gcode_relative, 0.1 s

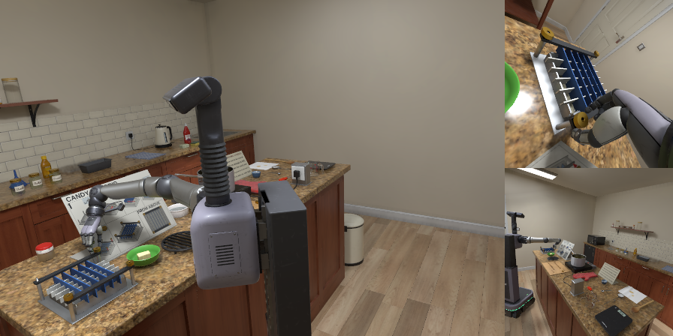R 524 -379 94, 0 1 -100, 25 97 1, 22, tips 13 16 104, 13 63 105, 5 36 62, -8 34 55. Base. Camera 25 824 657, -8 -96 -26, -99 10 -8

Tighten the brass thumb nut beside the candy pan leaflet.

G91 G1 X0.0 Y0.0 Z0.0 A0.0 B0.0 C0.0 S21.9
